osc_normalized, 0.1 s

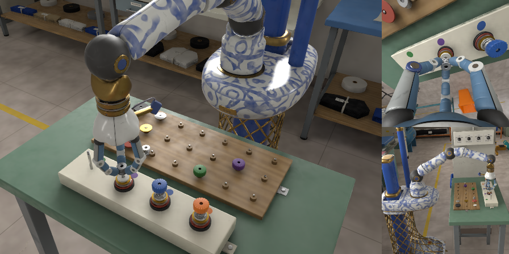R 669 -9 974, 0 -1 -100, 79 62 -1, 16, tips 0 -15 146, 15 8 147, -13 9 146. Base. Camera 1065 374 1498, -69 -38 -62, -50 87 2

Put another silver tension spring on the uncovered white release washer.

[0.000, -0.004, -0.013, 0.000, 0.000, 0.000, 0.98, 0.000, 0.000, 0.000, -0.006, 0.000, -0.006, -0.007, 0.005, -0.002, 0.000, 0.000, 0.000]
